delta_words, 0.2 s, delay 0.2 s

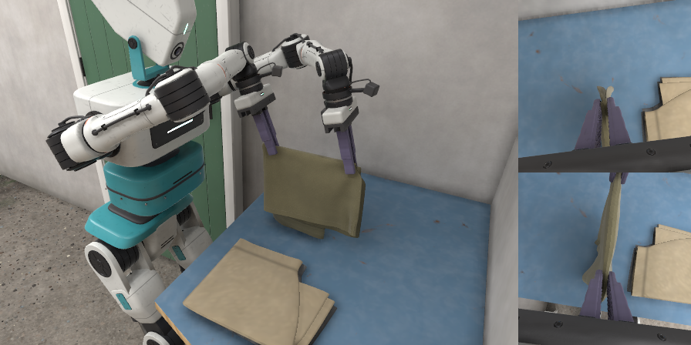R 42 469 946, 35 92 -18, -45 -1 -89, 9. L 234 472 849, 25 96 -13, -45 0 -89, 11. Base. Camera 1533, 0 50 87, 100 -1 0

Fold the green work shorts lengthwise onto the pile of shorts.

R right 2 away 9 ccw 1 close 2 L right 3 away 13 ccw 1 close 3 B500500496
